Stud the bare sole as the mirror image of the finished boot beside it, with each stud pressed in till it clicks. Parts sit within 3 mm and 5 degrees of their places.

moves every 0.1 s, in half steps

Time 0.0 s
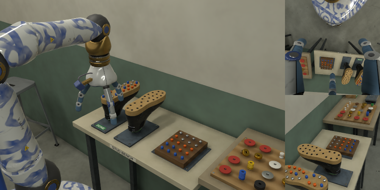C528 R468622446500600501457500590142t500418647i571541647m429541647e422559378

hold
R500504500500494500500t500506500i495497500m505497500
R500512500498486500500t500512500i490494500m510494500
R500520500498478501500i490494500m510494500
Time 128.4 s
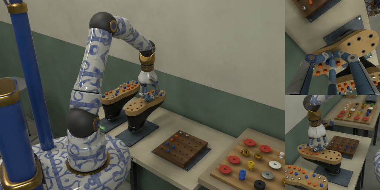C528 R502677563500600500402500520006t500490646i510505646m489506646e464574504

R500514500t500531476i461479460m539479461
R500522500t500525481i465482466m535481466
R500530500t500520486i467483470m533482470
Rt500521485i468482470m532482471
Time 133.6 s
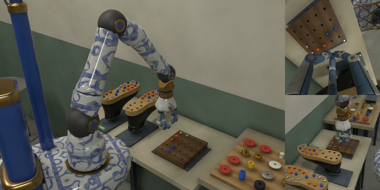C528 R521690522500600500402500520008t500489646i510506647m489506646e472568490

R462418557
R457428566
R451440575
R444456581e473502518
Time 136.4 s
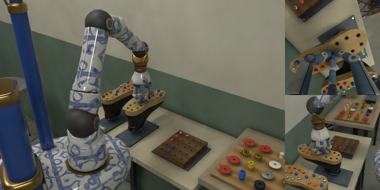C528 R494677561500600500402500520011t500487646i512507647m487507647e460571501

Rt500498500i502501500m498501500
Rt500497500i502501500m498501500
Ri502501500
R500498500t500498500i502501500
R500488500i501501500
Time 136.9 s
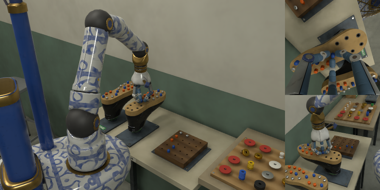C528 R494677561500600500402500520016t500484646i514508647m485508647e460571501

R500478500t500499500
R500484498
hold
hold
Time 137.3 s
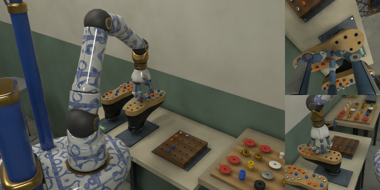C528 R494674560500600500402500520018t500483646i515508647m485508647e460570500

hold
Rt500504500i495497500m505498500
hold
Rt500504500m505498500
Rt500504501i495497500m505497500
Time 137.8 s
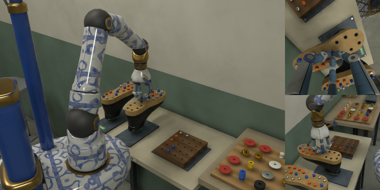C528 R494674560500600500402500520010t500487646i511506647m489507647e460570500

Rt500504501i495497500m505497500
Rt500505500i495497500m505497500
Rt500506499i495497499m505497499
Rt500505498i494497497m505497497
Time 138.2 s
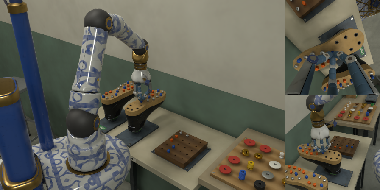C528 R494674560500600500402500520000t500491647i507504648m493504648e460570500

R500506500t500508496i489494494m510494494
R500518500t500505498i493496497m506496497
R500524500t500504498i494497497
R502532500t500506497i491495495m509495495
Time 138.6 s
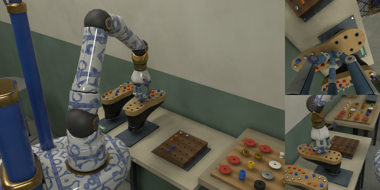C528 R494675561500600500402500520000t500492647i507503647m493503647e460570500

R502534499
hold
hold
R504508499m509496496
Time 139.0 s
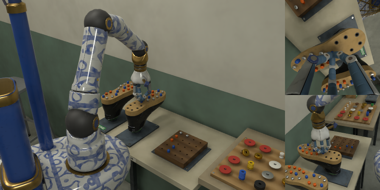C528 R494676561500600501402500520000t500493647i507503647m493503646e461570500

R505486497t500502498i495498497m505498497
R512468482498502500500t500495500i503502499m497502499
R521458462500506500500t500490500i509505500m491505500e491480469
R533468438500508500500t500491500
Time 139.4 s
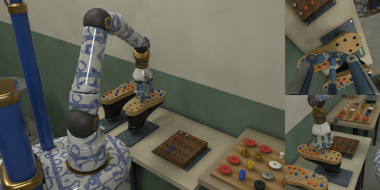C528 R496671558500600500402500521002t500490646i508504646m493504646e460568496

R541484422500508500500
R547500415498508500500t500497500i503502500
R545512414498508500500
R545524416498510500500
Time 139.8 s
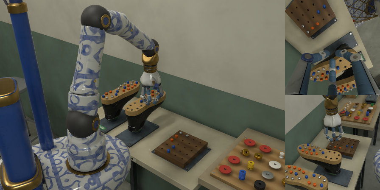C528 R505669541500600500404500527019t500482646i515508647m485509647e461564487

R544534418500510500500
R543546424500510500500
R540554427498512500500
R535560430498510500500
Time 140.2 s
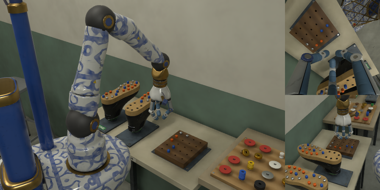C528 R516679521500600500407500536019t500482646i515509647m485509647e466565485

R534564434500510500500
R533572440500510500500e543522525
R527576449498508500500
R519572465499506498500
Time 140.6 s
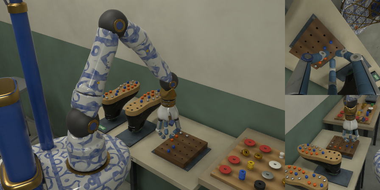C528 R522695508499600500409499542019t500482646i515509647m485509647e476569489

R511566480500506498500
R504554491
R499542498
R498530500
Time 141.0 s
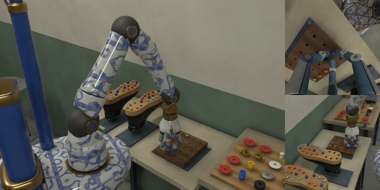C528 R524708505500600500411500545019t500482646i515509647m485509647e484575493

R500518500
R500508500
hold
hold
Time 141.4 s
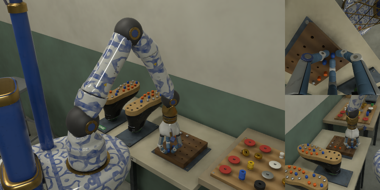C528 R524710505500600500411500545019t500482646i515509647m485509647e486577493

Rt500505500i496498500m504498500
hold
Ri496498500m504498500
Rt500505500i495497500m504498500
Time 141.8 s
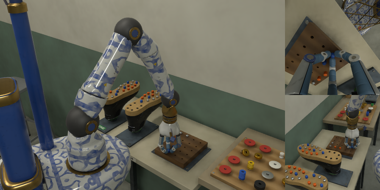C528 R524710505500600500411500545011t500487646i512507647m488507647e486577493

Rt500505500m504498500
Rt500500499i499499499m501499499
Rt500503498i495497497m505497497
Rt500506496i491495494m510495494
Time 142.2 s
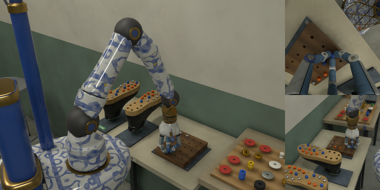C528 R524710505500600500411500545008t500488646i511506646m489506646e486577493

Rt500509496i489494494m511494494
Rt500508496i489494494
R500496500
R500486500
R500474500i490494494
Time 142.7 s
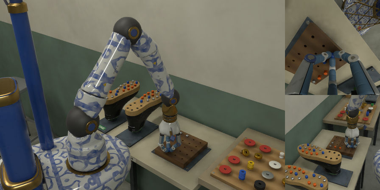C528 R524708505500600500411500545007t500488646i510506646m490506646e485576493

R500462500
R497448503
R493432511
R484422525
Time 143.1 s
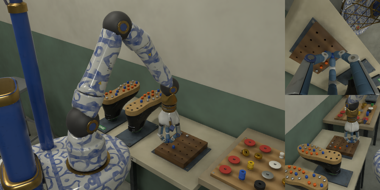C528 R523695507500600500411500545007t500488646i510506646m490506646e477570489

R471418542
R462420557e438474483
R454426563
R450434570
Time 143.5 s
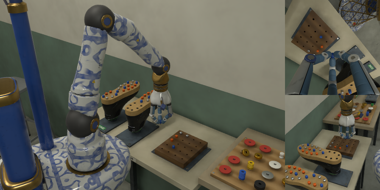C528 R514678520500600500411500545007t500488646i510506646m490506646e464564484

R449442574
R444454579
R441466583
R439478584
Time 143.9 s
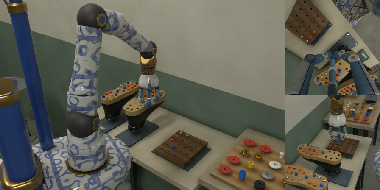C528 R501669537500600500411500545007t500488646i510506646m490506646e458563484

R438490586500500500500
R441500584
R444508577
R457516558
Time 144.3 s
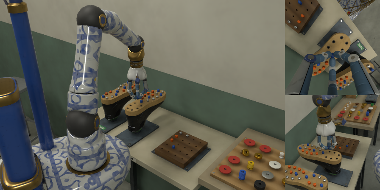C528 R489669555500600499411501545007t500488646i510506646m490506646e456565492

R473522537e491514531
R487518520
R494508507
hold
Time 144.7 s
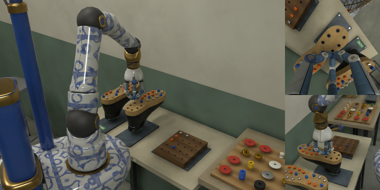C528 R486672559500600499411500545007t500488646i510506646m490506646e455568497

hold
hold
hold
R500510500
R500522500
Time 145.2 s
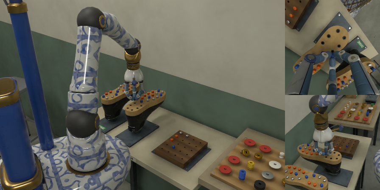C528 R486674559500600500411500545007t500488646i510506646m490506646e455568497

R500522500
R500516500
R500510500
hold
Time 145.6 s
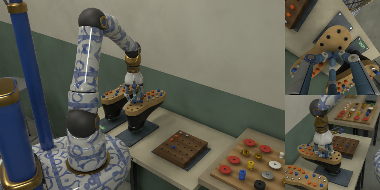C528 R486677559500600500411500545007t500488646i510506646m490506646e456569499

hold
hold
R500500500t500504498i495497497m505497497
Rt500501500i499500500m501500500
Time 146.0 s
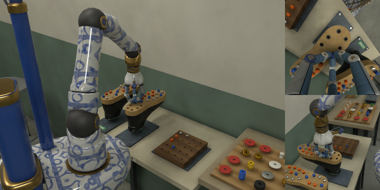C528 R486677559500600500411500545008t500488646i511506646m489506646e456569499

Rt500499500i501500500m499500500
Rt500498500i501501500m499501500
R500500500t500498499i502501499m498501499
Rt500497500m498501500
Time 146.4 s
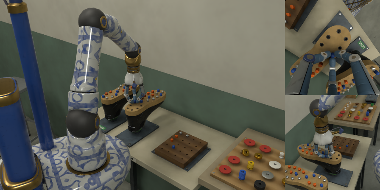C528 R486677559500600500411500545012t500486646i512507646m488507646e456569499

Rt500498500i502501500m498501500
R500498500
R500488500t500499500
R500480498t500499500i501501500m499501500
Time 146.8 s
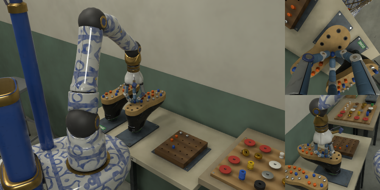C528 R486676559500600500411500545016t500484646i514508646m486508646e455569499

R500484498
hold
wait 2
Rt500502500i499499500m502499500
Rt500504500i497498500m504498500
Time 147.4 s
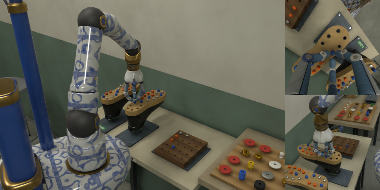C528 R486674559500600500411500545016t500484646i514508646m486508646e455568498

hold
Rt500504500i496498500m504498500
Rt500504500i496498500m504497500
Rt500504500i496498500m504497500
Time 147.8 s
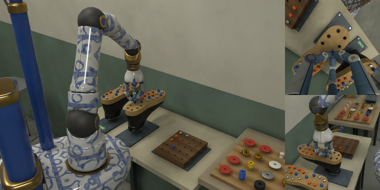C528 R486674559500600500411500545006t500489646i510506646m491505647e455568498

Rt500504500i496498500m504497500
Rt500504500i496498500m504498500
Rt500504500i496498500m504498500
Rt500504500i496497500
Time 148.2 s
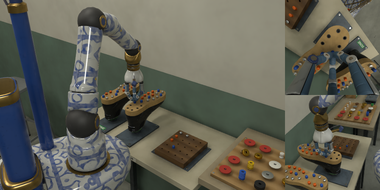C528 R486674559500600500411500545000t500492647i507505647m493504648e455568498

R500502500t500504498i495497497m506496497
R500512500t500505498i494496497m507496496
R500522500i494496496
R500526500t500507496i491495495m510494494
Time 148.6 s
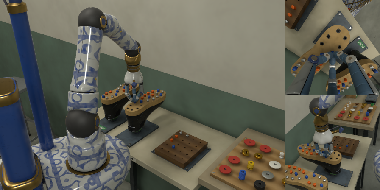C528 R486676559500600500411500545000t500493647i507504647m494503647e456569498

R500532498
R502534499m510495495
R502532499t500507497
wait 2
R502508499t500506497i492496496m508496496
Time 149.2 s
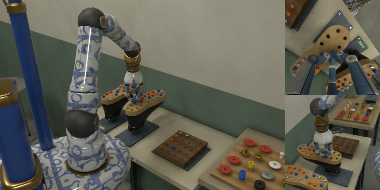C528 R486676559500600501411500545000t500493647i507503646m494503647e456569499

R505486497t500499499i499500499m501500499
R520468486500498500500t500492500i506504500m494504500
R538458470500494500500t500489500i509505500m491505500
R561468453500492500500
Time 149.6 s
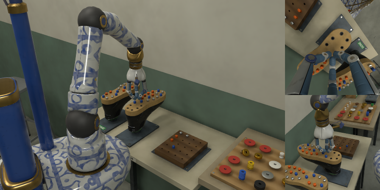C528 R490670555500600500410500543009t500487646i511506646m490506646e456567494

R578484441500490500500
R584500434500490500500
R583514436500490500500e524502493
R578534439498488500500
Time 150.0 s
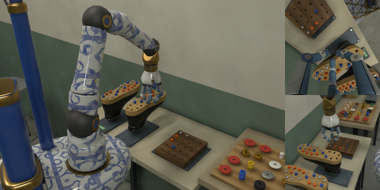C528 R508670542500600500407500536020t500482647i515509646m485509647e462566490

R573550444498488500500
R566566448500488500500
R558578454500488500500
R548586462500490498500
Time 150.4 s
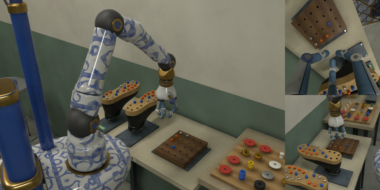C528 R522684530499600500404499527020t500482647i516509647m485509647e472570493

R539590468500490498500
R526584477500492498500
R515574489500494498500e537536527
R505558495e525530525
